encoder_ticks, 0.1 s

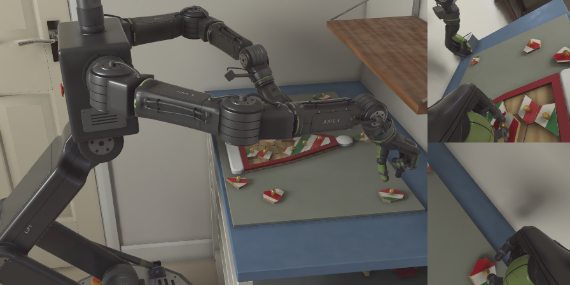R joints 83 44 -88 50 91 -48 -6, 674 -383 69, 0 0 -100, 98 18 0, 12, tips 15 28 124, 15 66 125, 7 43 74, -10 40 66, -22 39 59. L joints 89 20 -99 91 86 -43 5, 485 -65 71, 0 0 -100, -37 93 0, 1, tips 15 -34 124, 17 -56 126, 7 -45 63, -10 -43 56, -22 -42 51. Torso joints 345. Base. Camera -10 -1425 757, 20 87 -44, 97 -25 -4
2992,2550,1051,2618,3089,1502,1977,12,15,28,124,15,66,125,7,43,74,-10,40,66,-22,39,59,3062,2273,922,3081,3030,1553,2100,1,15,-34,124,17,-56,126,7,-45,63,-10,-43,56,-22,-42,51,345,0,0,2048

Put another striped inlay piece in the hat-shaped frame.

2979,2546,1058,2599,3094,1509,1963,12,15,28,124,15,66,125,6,44,74,-10,40,66,-21,39,59,3041,2258,928,3050,3057,1554,2031,0,17,-49,119,19,-41,120,7,-44,63,-10,-42,56,-21,-42,52,345,0,0,2048
